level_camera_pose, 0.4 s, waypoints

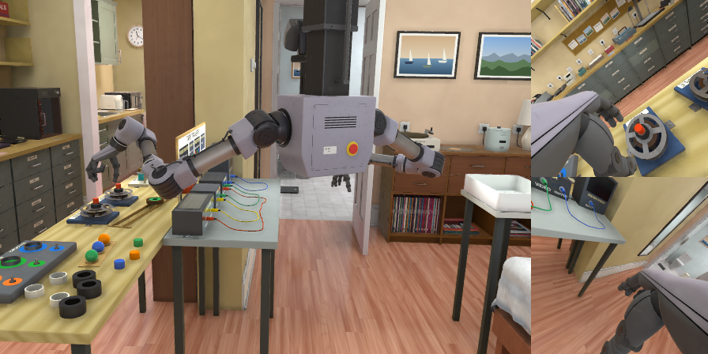R 368 503 2075, 0 100 0, -45 0 89, 96, tips 15 -12 123, 26 105 124, 5 106 125, -16 106 122, -40 102 103. L -597 387 1664, -3 100 0, 100 3 -4, 60, tips 15 -10 124, 24 -85 125, 5 -84 125, -11 -40 66, -27 -38 59. Base. Camera 555, 0 22 98, 100 -2 0
R592626769500600500455500589096t500500500i500500500m500500500r500500500l500500500 L351597666497600500600503496060t500500500i500500500m500500500r500500500l500500500 B500500500

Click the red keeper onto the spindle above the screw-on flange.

L352596666498600501600502496060r500500499
